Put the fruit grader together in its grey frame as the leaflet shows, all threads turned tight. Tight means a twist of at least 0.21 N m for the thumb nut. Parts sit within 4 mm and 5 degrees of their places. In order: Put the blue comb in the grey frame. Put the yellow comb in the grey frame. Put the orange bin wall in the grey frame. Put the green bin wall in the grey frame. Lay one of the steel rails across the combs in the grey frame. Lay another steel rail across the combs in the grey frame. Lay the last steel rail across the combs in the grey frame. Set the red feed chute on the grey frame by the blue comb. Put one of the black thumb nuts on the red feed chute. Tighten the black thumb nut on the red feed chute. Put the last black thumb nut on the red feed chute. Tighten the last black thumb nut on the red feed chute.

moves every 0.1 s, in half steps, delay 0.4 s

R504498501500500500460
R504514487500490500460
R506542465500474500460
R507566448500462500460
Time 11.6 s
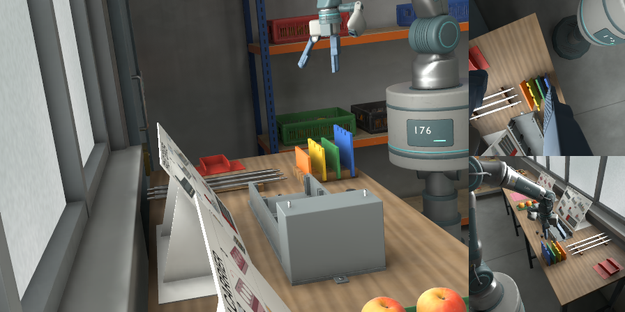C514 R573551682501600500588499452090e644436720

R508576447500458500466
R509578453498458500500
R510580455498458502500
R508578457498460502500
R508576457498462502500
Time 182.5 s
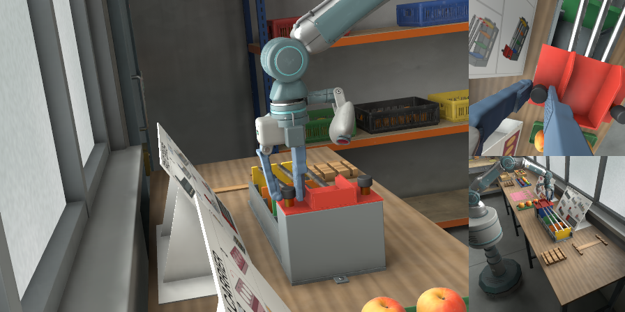C514 R522586500500600501600500501026e607480510

R493496495500624502500
R490496498498616502500
R494496499498574502500
R500498500500532502500
hold
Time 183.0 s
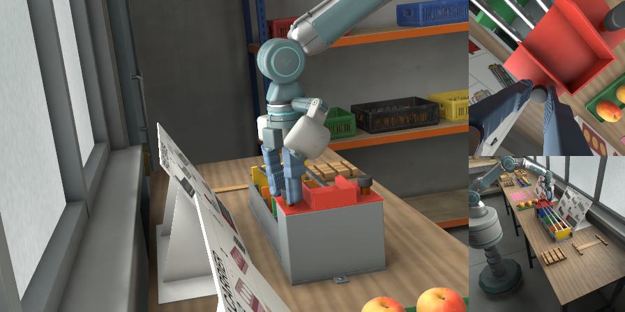C514 R520586497500600500549500413027e606481509

hold
R502498500500530500500
R498498502500554500500
R498498502500544500500
R500498502500520500500
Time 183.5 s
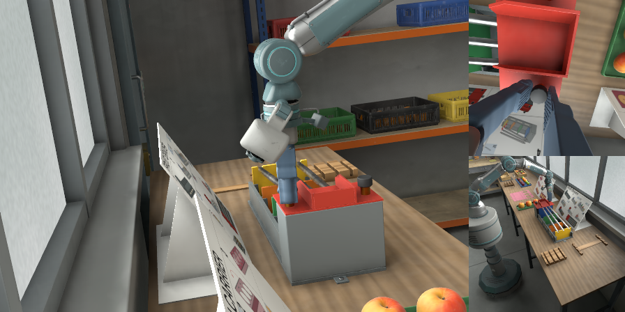C514 R518586497499600500496500400026e605483509

hold
hold
R502496500500500500510
R502496500500500500506
hold
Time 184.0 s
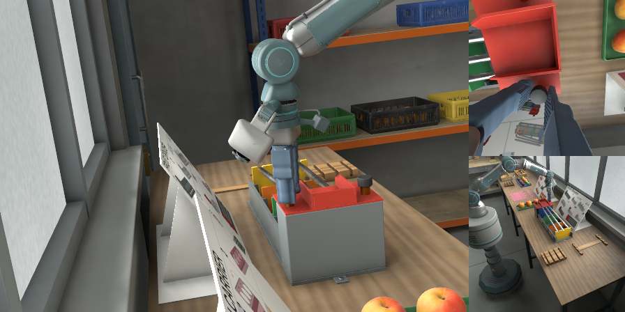C514 R517586497500600500471500404026e605484509

hold
R506494501500494500500
R511480498502462500500
R515470495502426500500
R517480497500406500500
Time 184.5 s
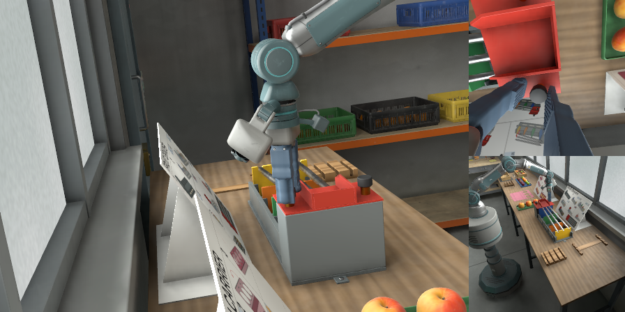C514 R517586497500600500470500405034e605484509

R516506503500404500500
R515520507500404500500
R513514508500410500500
R509504506500442500500
R506498503500476500500
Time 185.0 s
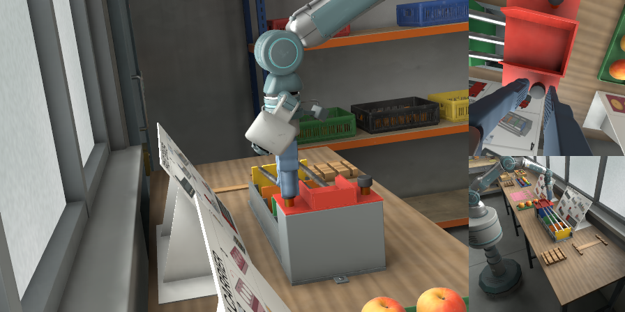C514 R519582496500600500513500401032e607481508

hold
hold
R502498502500502500468
R501498504500508500500
R500498502500544500500
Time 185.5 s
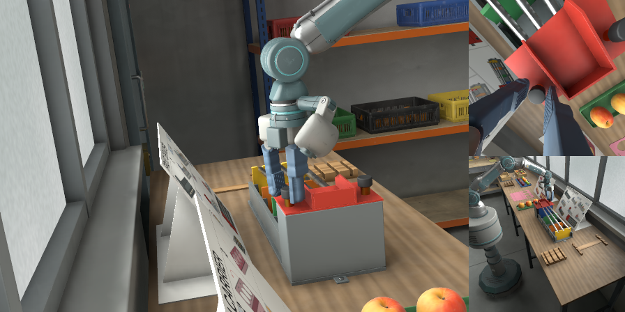C514 R521586497500600500568500426032e607480509

R496496497500584500500
R493496495500606502500
R491496496500604502500
R496496499500568502500
R500496500500528502500
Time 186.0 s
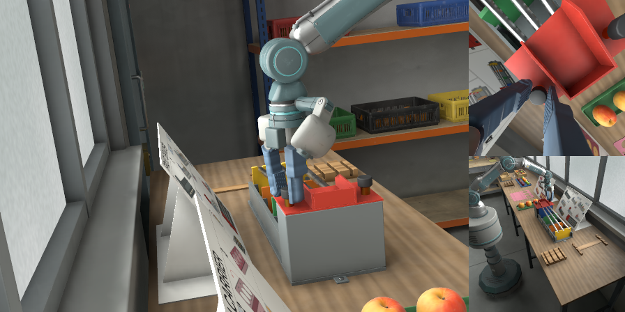C514 R521586498500600500559500419027e607481509

hold
R502496500500502500500
hold
hold
R500496500500530500500
